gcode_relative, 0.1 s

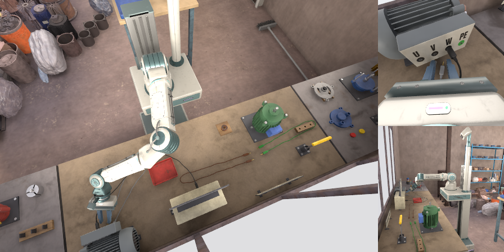R 616 -455 56, 74 -28 -61, -35 -94 1, 28. Base. Camera 689 -75 1044, -37 16 -92, 35 94 2

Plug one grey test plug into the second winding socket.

G91 G1 X-1.3 Y-0.8 Z-0.2
